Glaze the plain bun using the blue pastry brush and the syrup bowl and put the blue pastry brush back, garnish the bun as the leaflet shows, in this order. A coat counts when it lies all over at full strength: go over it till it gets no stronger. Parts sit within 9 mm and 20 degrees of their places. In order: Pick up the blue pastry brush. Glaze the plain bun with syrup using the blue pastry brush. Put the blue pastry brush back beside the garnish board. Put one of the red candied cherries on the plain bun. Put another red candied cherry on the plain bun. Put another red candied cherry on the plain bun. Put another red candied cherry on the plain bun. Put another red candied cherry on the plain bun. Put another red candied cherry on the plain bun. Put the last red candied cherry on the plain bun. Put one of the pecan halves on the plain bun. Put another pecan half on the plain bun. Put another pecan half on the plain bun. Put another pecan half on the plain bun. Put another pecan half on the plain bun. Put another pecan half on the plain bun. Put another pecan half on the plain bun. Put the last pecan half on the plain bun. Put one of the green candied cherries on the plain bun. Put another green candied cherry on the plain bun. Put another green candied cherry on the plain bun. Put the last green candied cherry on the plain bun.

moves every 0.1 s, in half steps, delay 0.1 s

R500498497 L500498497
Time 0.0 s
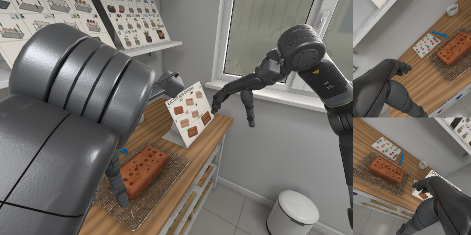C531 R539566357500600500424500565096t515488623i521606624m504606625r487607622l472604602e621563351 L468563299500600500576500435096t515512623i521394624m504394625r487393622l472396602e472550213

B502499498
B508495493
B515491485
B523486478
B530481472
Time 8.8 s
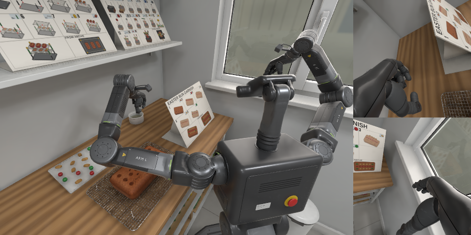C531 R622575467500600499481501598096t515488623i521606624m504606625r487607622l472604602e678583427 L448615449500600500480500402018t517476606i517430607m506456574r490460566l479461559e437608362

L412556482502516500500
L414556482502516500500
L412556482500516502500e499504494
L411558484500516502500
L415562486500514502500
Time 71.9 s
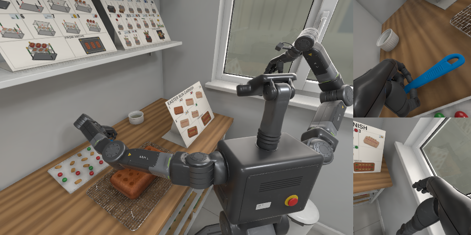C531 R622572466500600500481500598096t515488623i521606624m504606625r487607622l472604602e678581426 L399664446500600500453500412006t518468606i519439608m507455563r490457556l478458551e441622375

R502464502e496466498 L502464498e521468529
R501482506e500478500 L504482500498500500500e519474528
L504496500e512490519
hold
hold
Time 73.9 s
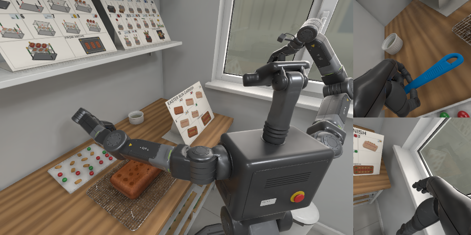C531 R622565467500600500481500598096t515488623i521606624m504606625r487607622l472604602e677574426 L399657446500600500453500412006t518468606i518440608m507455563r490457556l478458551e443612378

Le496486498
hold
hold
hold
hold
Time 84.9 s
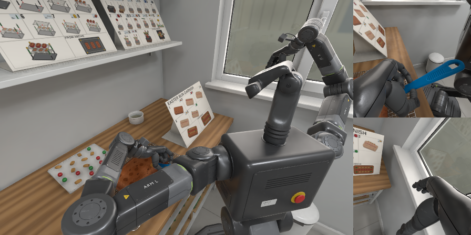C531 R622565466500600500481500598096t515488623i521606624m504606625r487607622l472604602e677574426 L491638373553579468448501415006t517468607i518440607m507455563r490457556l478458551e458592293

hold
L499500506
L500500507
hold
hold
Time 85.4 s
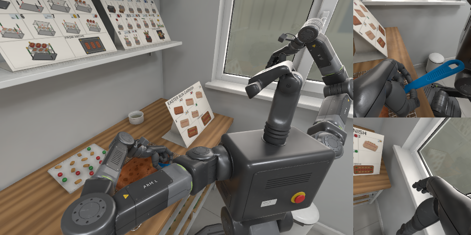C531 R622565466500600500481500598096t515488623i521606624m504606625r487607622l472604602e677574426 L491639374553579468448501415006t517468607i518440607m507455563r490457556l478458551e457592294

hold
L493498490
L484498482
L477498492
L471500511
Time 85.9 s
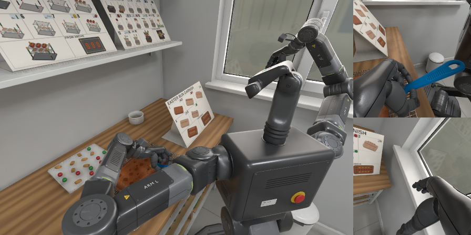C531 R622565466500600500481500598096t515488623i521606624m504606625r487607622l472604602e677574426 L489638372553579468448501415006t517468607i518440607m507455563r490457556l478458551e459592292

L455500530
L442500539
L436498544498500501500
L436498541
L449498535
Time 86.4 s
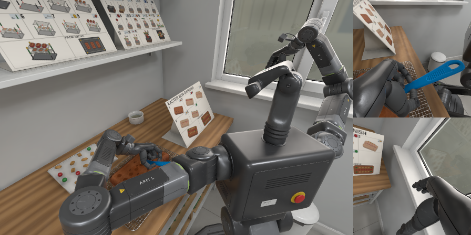C531 R622565466500600500481500598096t515488623i521606624m504606625r487607622l472604602e677574426 L476639378553579468448501415006t517468607i518440607m507455563r490457556l478458551e452594300

L464500521
L471498491
L475498466
L496498464
L522498472
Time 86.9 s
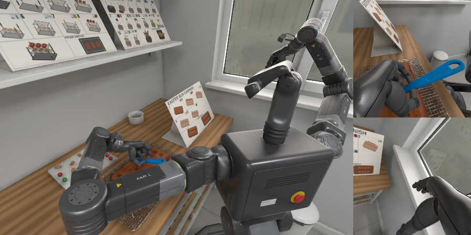C531 R622565466500600500481500598096t515488623i521606624m504606625r487607622l472604602e677574426 L466639380553579468448500415006t517468607i518440607m507455563r490457556l478458551e450595304

L546498472e524498465
L563498467
L569498462
L566498462
L552498470
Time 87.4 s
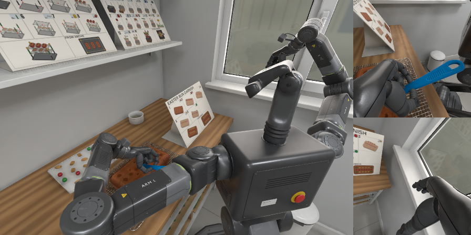C531 R622565466500600500481500598096t515488623i521606624m504606625r487607622l472604602e678574426 L477639371552579468448500415006t517468607i518440607m507455563r490457556l478458551e457593294

L535498477
L512498479
L492498479
L476500495
L469500515
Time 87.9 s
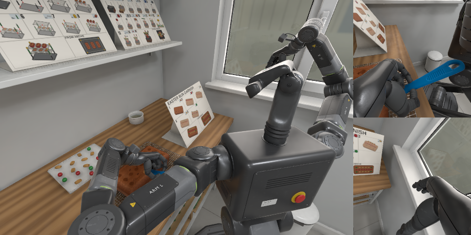C531 R622565466500600500481500598096t515488623i521606624m504606625r487607622l472604602e678574426 L484638363552579468448500415006t517468607i518440607m507455563r490457556l478458551e465591287

L456500532
L443498541
L437498546
L438498545t500494496i502510496
L453500537
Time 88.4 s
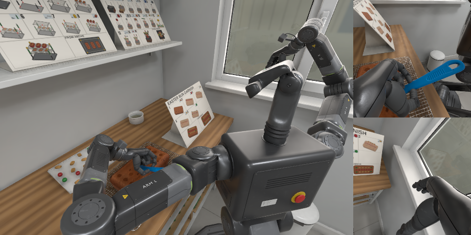C531 R622565466500600500481500598096t515488623i521606624m504606625r487607622l472604602e678574426 L471638370553579468448500415006t517468607i518440607m507455563r490457556l478458551e456593295

L465498523
L471498494
L475498466
L496498464
L520498470
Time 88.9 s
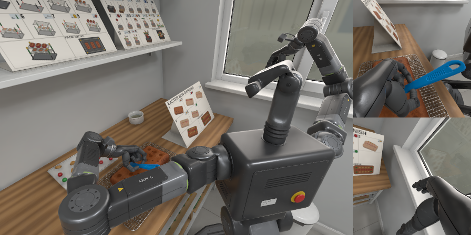C531 R622565466500600500481500598096t515488623i521606624m504606625r487607622l472604602e678574426 L461639372553579468448500415006t517468607i518440608m507455563r490457556l478458551e453594299

L545498470
L560498464
L567498459
L565498460
L551498468
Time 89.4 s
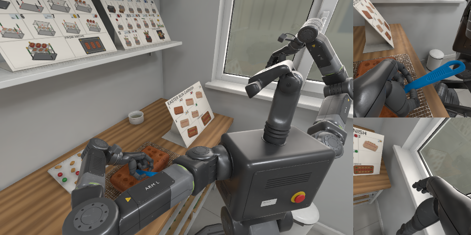C531 R622565466500600500481500598096t515488623i521606624m504606625r487607622l472604602e678574426 L472639363552579468448500415006t517468607i518440608m507455563r490457556l478458551e462591289

L535498477
L512498479
L492498479
L476498495
L469500515
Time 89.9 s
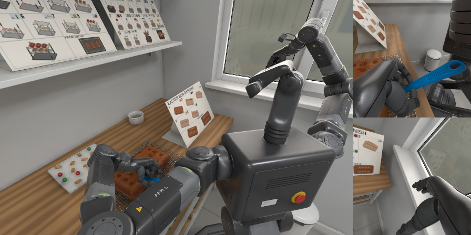C531 R622565466500600500481500598096t515488623i521606624m504606625r487607622l472604602e678574426 L479638355552579468448500415006t517468607i518440608m507455563r490457556l478458551e470590283

L456500535
L446498544
L439498549
L441500548
L454500538
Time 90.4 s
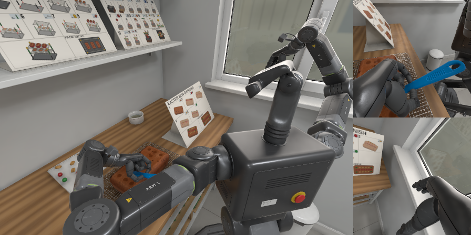C531 R622565466500600500481500598096t515488623i521606624m504606625r487607622l472604602e678574426 L467638363553579468448500415006t517468607i518440608m507455563r490457556l478458551e460592291

L467496526
L483480515
L491464511501500502500
L481450529504500505500
L463446551505498511500
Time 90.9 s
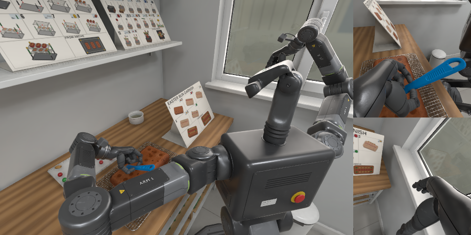C531 R622565466500600500481500598096t515488623i521606624m504606625r487607622l472604602e678574426 L458635369552579468448500415006t517468607i518440608m507455563r490457556l478458551e454593298

L448470575508498514500
L439498586509498516500
L434514593509498516500
L434518593510496517500
L435520591511496519500
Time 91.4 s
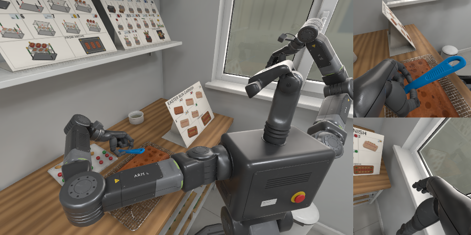C531 R622565466500600500481500598096t515488623i521606624m504606625r487607622l472604602e678574426 L444630388543587475449500414006t517468607i518440608m507455563r490457556l478458551e444597314

L436518589511496519500
L434518590510498517500
L433518591510498520500
L434518590510496520500
L434518590510496520500
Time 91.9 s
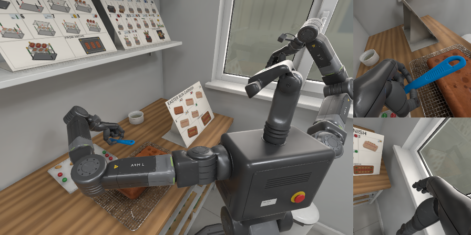C531 R622565466500600500481500598096t515488623i521606624m504606625r487607622l472604602e678574426 L425636412530594484451501413006t517468607i518440608m507455563r490457556l478458551e437604337

L436522589510498520500
L437530587510498520500e511504601
L443546578511498522500e513504589
L447562570512498523500e518512579
L458584555511498522500e515522558
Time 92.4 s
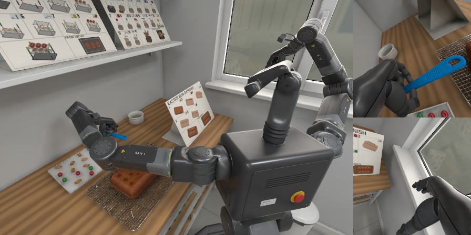C531 R622565467500600500481500598096t515488623i521606624m504606625r487607622l472604602e678574426 L408644435515599493454501411006t517468607i518440608m507455563r490457556l478458551e438608364

L469588540510500520500
L479572522507500517500
L487548512505500511500
L495522504
L500506500
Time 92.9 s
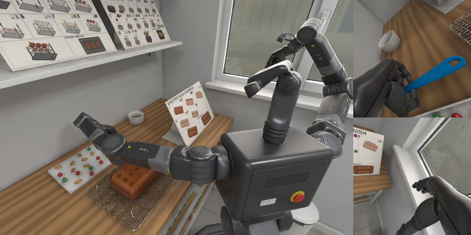C531 R622565467500600500481500598096t515488623i521606624m504606625r487607622l472604602e677574426 L400663445502600500454501411006t517468607i518440608m507455563r490457556l478458551e442614374

hold
L502496499500500503500
hold
hold
hold
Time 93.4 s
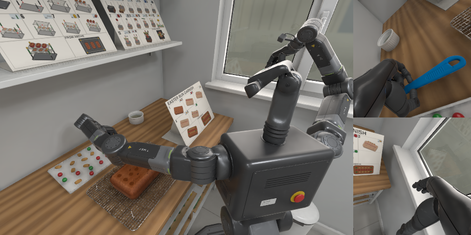C531 R622565467500600500481500598096t515488623i521606624m504606625r487607622l472604602e677574426 L400665446500600500454500411006t517468607i518440608m507455563r490457556l478458551e442615374

hold
hold
L505494496
hold
hold
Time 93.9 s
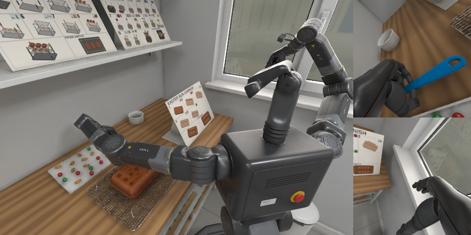C531 R622565467500600500481500598096t515488623i521606624m504606625r487607622l472604602e677574426 L400664445500600500454500411006t517468607i518440608m507455563r490457556l478458551e441615373

hold
L503504500
L503512500
L504526502
L507534503
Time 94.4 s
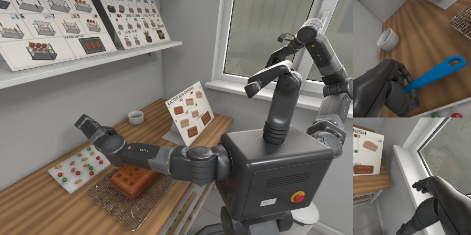C531 R622565467500600500481500598096t515488623i521606624m504606625r487607622l472604602e677574426 L400666445500600500454500411006t517468607i518440608m507455563r490457556l478458551e442615373

L507530503
L504520502
L503508500
hold
hold
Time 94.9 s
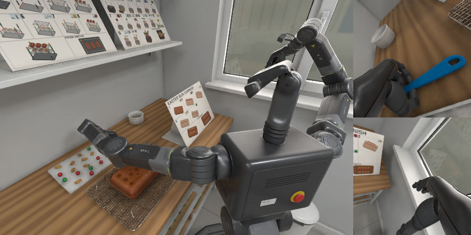C531 R622565467500600500481500598096t515488623i521606624m504606625r487607622l472604602e677574426 L401673446500600500454500411006t517468606i518440608m507455563r490457556l478458551e443618375

Lt501497498i501505497
Lt500501500i500501500
Li500499500
Lt500502500i500499500
Lt500502500i500498500
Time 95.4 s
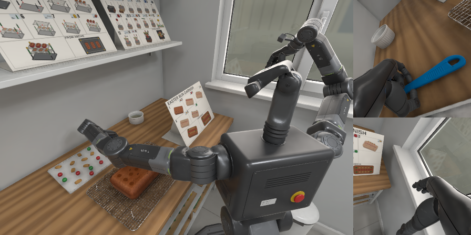C531 R622565467500600500481500598096t515488623i521606624m504606625r487607622l472604602e677574426 L401673446500600500454500411008t518470607i518438609m507455563r490457556l478458551e443618375

Lt500503500i500498500
Lt499509501i499491499m500501504r500502504l500501503
Lt499507501i498490499m500501506
Lt499503499i498491499m500500506r500502507l501502506
Li499498500m500500506l500501503
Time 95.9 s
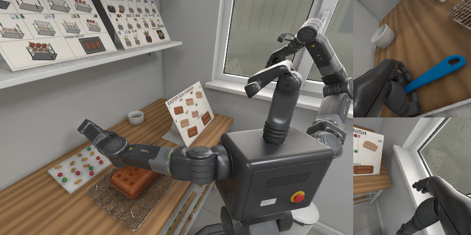C531 R622565467500600500481500598096t515488623i521606624m504606625r487607622l472604602e677574426 L401673446500600500454500411020t517478607i517429607m507456567r490459559l478459554e442618375

L502488499t500499499i500502500m500500505r500500504l500500503
L502472499m500501504r500500502l500500502
L504446502r500500502
L506418505502498499500
L514398512502496499500r500500501l501500501
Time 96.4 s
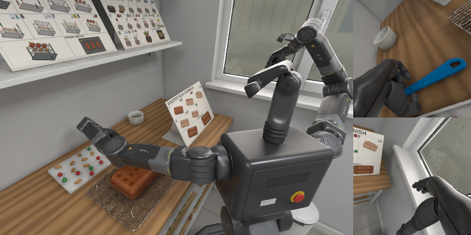C531 R622565467500600500481500598096t515488623i521606624m504606625r487607622l472604602e677574426 L400668446500600500454500411019t517477606i517429607m507457573r490459565l478460558e442616374

L519390519500490500500
L528396529498484501500
L535404539500474500500l500501501e494466492
L539416543500468500500
L539430543500466500500
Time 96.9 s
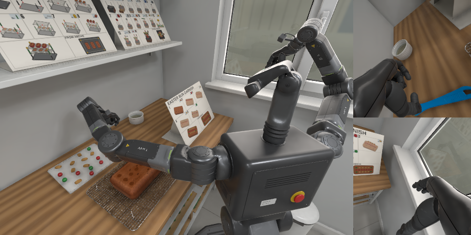C531 R622565467500600500481500598096t515488623i521606624m504606625r487607622l472604602e677574426 L406642453500600500465500406019t517477606i517430607m507457574r490459566l479460559e440607372

L540444545500464500500
L540454545502462499500
L539462543502464499500
L538468542500464500500
L538470542500462500500
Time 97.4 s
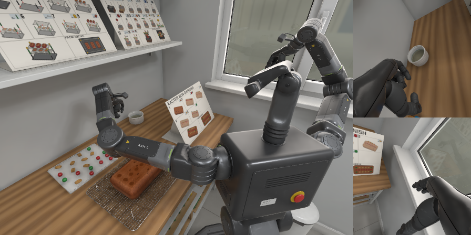C531 R622565467500600500481500598096t515488623i521606624m504606625r487607622l472604602e677574426 L415628465500600500498500400019t517477606i517430607m507457574r490459566l478461560e441603373

L538472542501462502500
L535476539501466502500
L531480532500472500500
L520486520500480500500
L509492509
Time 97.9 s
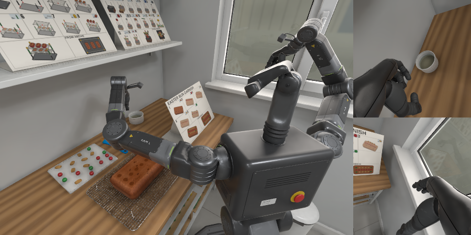C531 R622565467500600500481500598096t515488623i521606624m504606625r487607622l472604602e677574426 L424622476500600500529500404019t517477606i517430607m507457574r490459566l478461560e444600380

L503496500
hold
hold
hold
hold
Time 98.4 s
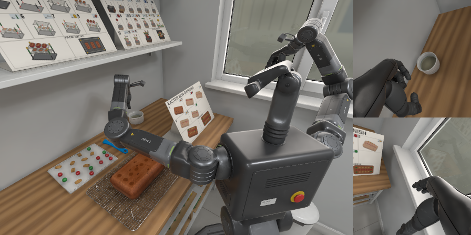C531 R622565467500600500481500598096t515488623i521606624m504606625r487607622l472604602e677574426 L425621477500600500532500405019t517477606i517430607m507457574r490459566l478461560e444600381

hold
L500500497
hold
hold
L503496498
